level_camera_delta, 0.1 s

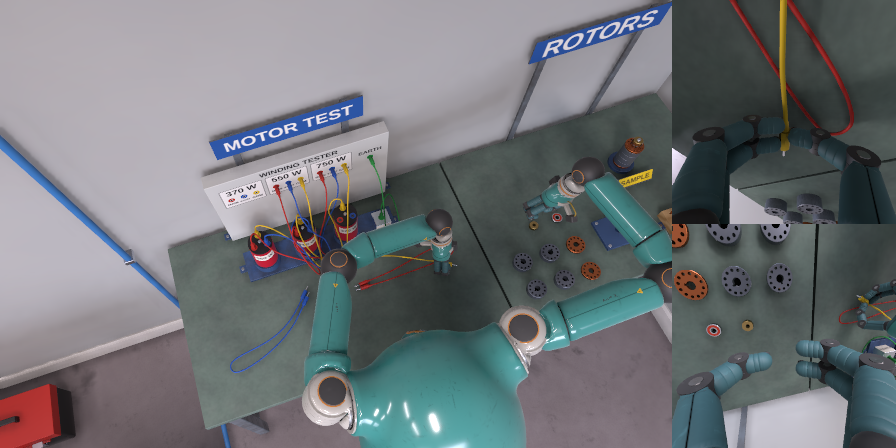R 493 1356 663, -22 98 3, -94 -20 -29, 23, tips 0 -20 129, 12 19 131, -12 19 130. L 250 1524 578, 18 97 -14, 26 9 96, 4, tips 0 12 130, 12 -7 130, -12 -10 131. Base. Camera 1548, -5 90 43, 100 5 0

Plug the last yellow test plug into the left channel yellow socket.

R500500500500500500501t500499500i500500500m500500500 L478474500500490501496t500484488i500513492m500516490
